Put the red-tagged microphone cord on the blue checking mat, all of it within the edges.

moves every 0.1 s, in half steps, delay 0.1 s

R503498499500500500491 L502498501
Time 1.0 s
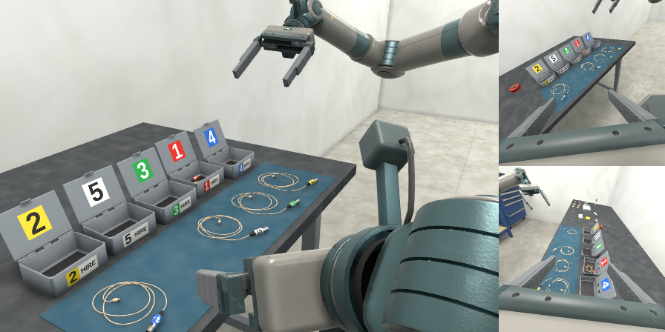C523 R505548498451551429417496555128e609549576 L503567339470555578595509530128e601562280

R496504492501510498500
R485512482501524492491
R476520472503536486500 L503498499
R473524467502540484492
R471524467503542484500
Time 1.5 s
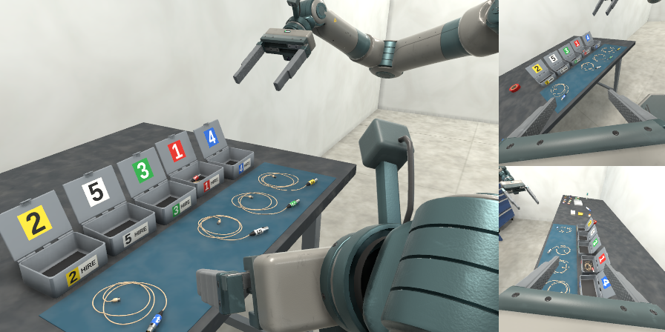C523 R502551494443556440428501569103e606549575 L503567339470555578595509530128e601562280

R473524467503542486491
R473522467503542486500
R475522470501544485492
R475524470502544484500
R476524471502544484491
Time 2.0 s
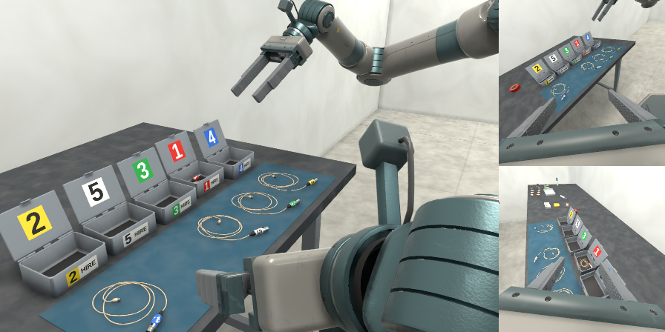C523 R495557487434564461454507589086e593555566 L503567339470555578595509530128e601562280

R477524469503542484500
R477522469503542486491
R477524469503542486500
R479524469503544484492
R479524469503544484500
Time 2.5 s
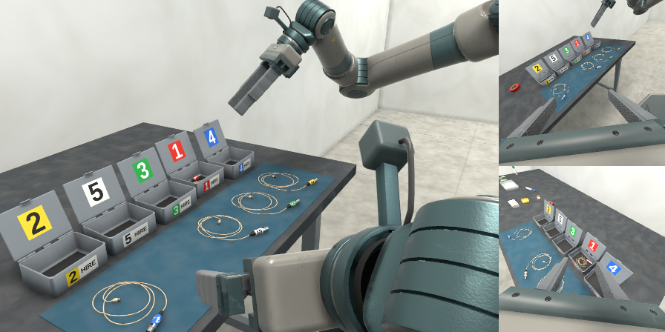C523 R489563480433572484486509599060e576560549 L503567339470555578595509530128e601562280

R481524470503544484491e426492421
R481524470503542484500e431470436
R481524470503542484492e433452445
R481526470502542484500e435446443
R479530469502542484491e438446440
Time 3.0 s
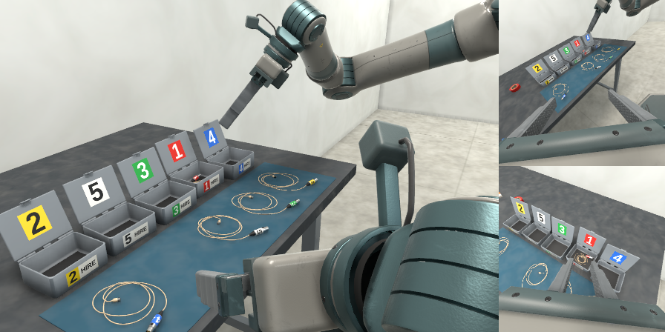C523 R485569472441580507520506598043e560553534 L503567339470555578595509530128e601562280

R478536467502542484500e442448435
R474544465503542486496e446452430
R471556469502538488500e453454435
R467568474501530490500e463464443
R472558484500520494500e475472462
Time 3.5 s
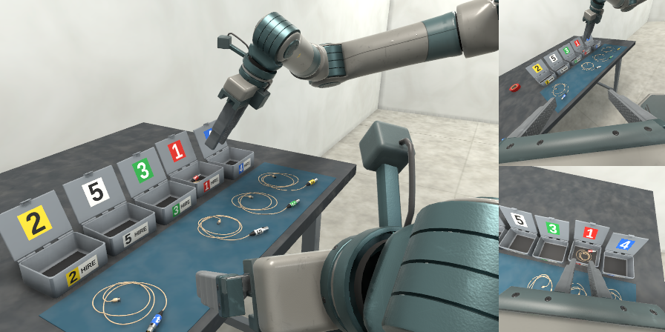C523 R478580465455586525549501587030e549543521 L503567339470555578595509530128e601562280

Re488488479
R496510499498502499500
hold
hold
R501498503
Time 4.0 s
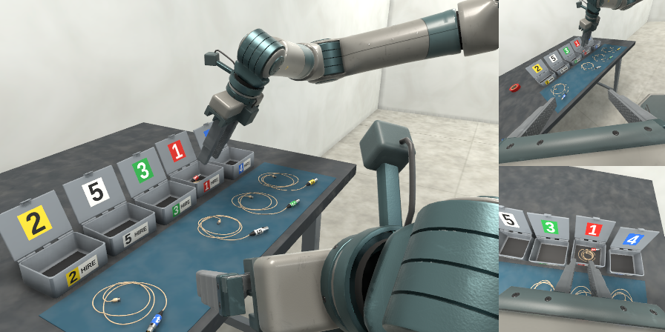C523 R476585464457587526552500585030e548541518 L503567339470555578595509530128e601562280

hold
hold
R503496503
R503494503
hold
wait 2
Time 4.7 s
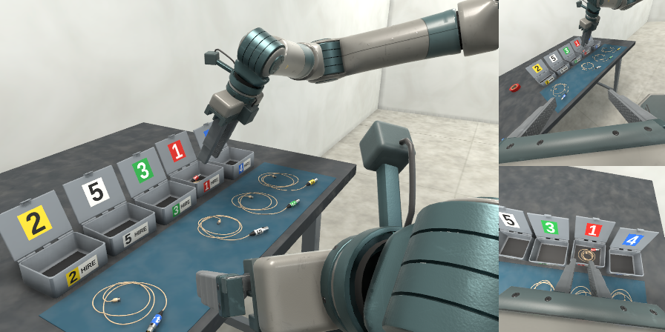C523 R476584464457587526552500585030e548541519 L503567339470555578595509530128e601562280

R483518511e497490501
R467540520500502500500e496490499
R458556528e499500497
R461558527e501516492
R469556521e503520492
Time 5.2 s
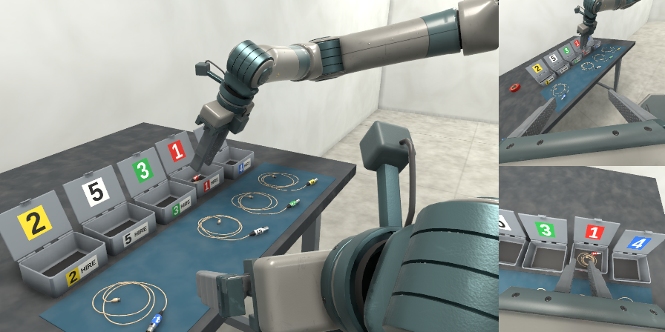C523 R469593468458587527553500585030e548540519 L503567339470555578595509530128e601562280

R477554517
R483550513
R485544512
R488532511
R492522510
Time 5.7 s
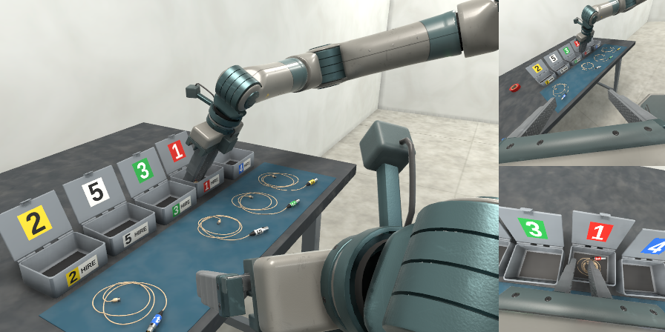C523 R465604470458587527553500585030e549545517 L503567339470555578595509530128e601562280

hold
hold
hold
R501500503500500500497
hold
